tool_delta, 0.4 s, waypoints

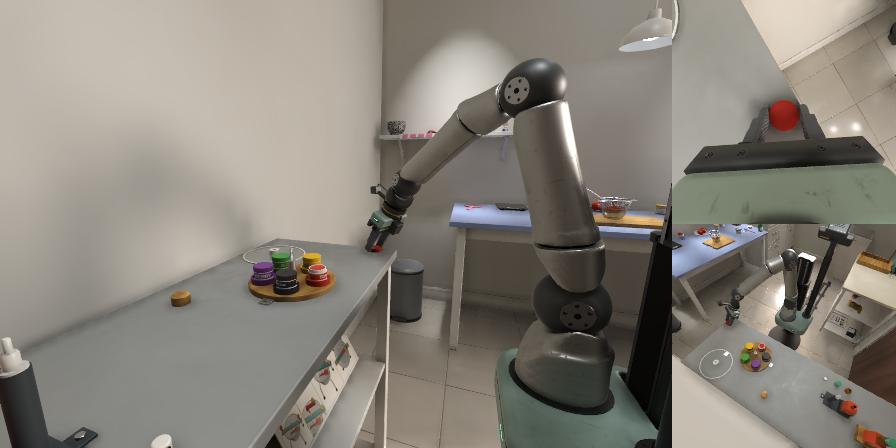R 115 271 952, -33 88 35, 73 0 68, 43. Base. Camera 288, 0 21 98, 100 1 0

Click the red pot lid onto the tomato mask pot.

R507495484500500500490 B500500500
